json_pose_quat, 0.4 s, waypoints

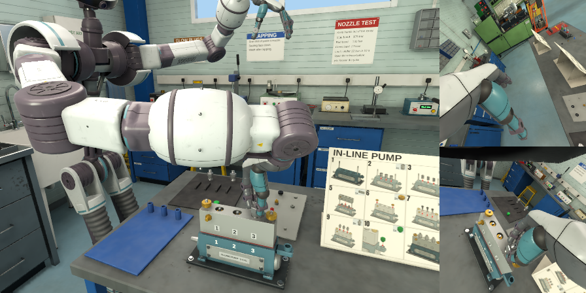R 737 -249 190, 0 0 -100, -57 82 0, 19, tips 21 37 154, 34 77 155, 9 75 155. L 637 371 631, -1 0 -100, -96 -27 1, 119, tips 21 14 152, 30 -130 154, 6 -130 154. Base. Camera 873 -817 540, -36 88 -32, 93 37 -3
{"right": {"position": [0.737, -0.249, 0.190], "rotation": [0.001, 0.297, -0.955, 0.002], "gripper": 0.019, "thumb": [0.021, 0.037, 0.154], "index": [0.034, 0.077, 0.155], "middle": [0.009, 0.075, 0.155]}, "left": {"position": [0.637, 0.371, 0.631], "rotation": [0.002, 0.798, -0.603, -0.003], "gripper": 0.119, "thumb": [0.021, 0.014, 0.152], "index": [0.030, -0.130, 0.154], "middle": [0.006, -0.130, 0.154]}, "base": [0.000, 0.000, 0.000]}

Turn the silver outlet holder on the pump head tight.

{"right": {"position": [0.737, -0.249, 0.189], "rotation": [-0.001, 0.173, -0.985, 0.001], "gripper": 0.000, "thumb": [0.026, 0.074, 0.139], "index": [0.031, 0.058, 0.147], "middle": [0.008, 0.062, 0.147]}}
